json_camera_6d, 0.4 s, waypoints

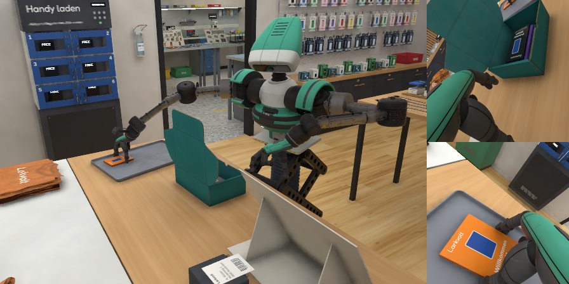R -454 78 1767, -11 96 28, -69 -27 67, 85, tips 15 -3 124, 23 97 127, 7 96 125, -10 41 66, -21 39 60. L 201 105 1286, -13 96 26, 95 20 -24, 96, tips 15 12 123, 23 -106 124, 6 -106 125, -10 -40 66, -21 -39 60. Base. Camera 706, -2 -94 -35
{"right": {"position": [-0.454, 0.078, 1.767], "rotation": [-0.718, 0.117, -0.686, -0.687, -0.271, 0.674], "gripper": 0.085, "thumb": [0.015, -0.003, 0.124], "index": [0.023, 0.097, 0.127], "middle": [0.007, 0.096, 0.125], "ring": [-0.010, 0.041, 0.066], "little": [-0.021, 0.039, 0.060]}, "left": {"position": [0.201, 0.105, 1.286], "rotation": [0.280, -0.213, 0.936, 0.951, 0.197, -0.240], "gripper": 0.096, "thumb": [0.015, 0.012, 0.123], "index": [0.023, -0.106, 0.124], "middle": [0.006, -0.106, 0.125], "ring": [-0.010, -0.040, 0.066], "little": [-0.021, -0.039, 0.060]}, "base": [0.000, 0.000, 0.000]}

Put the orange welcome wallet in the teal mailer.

{"right": {"position": [-0.455, 0.080, 1.768], "rotation": [-0.719, 0.119, -0.685, -0.687, -0.273, 0.674], "gripper": 0.062, "thumb": [0.016, 0.020, 0.125], "index": [0.023, 0.094, 0.127], "middle": [0.006, 0.086, 0.125], "ring": [-0.010, 0.041, 0.064], "little": [-0.021, 0.039, 0.058]}, "left": {"position": [0.201, 0.105, 1.286], "rotation": [0.280, -0.213, 0.936, 0.951, 0.196, -0.240], "gripper": 0.096, "thumb": [0.015, 0.012, 0.123], "index": [0.023, -0.106, 0.124], "middle": [0.005, -0.106, 0.125], "ring": [-0.010, -0.040, 0.066], "little": [-0.021, -0.039, 0.060]}, "base": [0.000, 0.000, 0.000]}
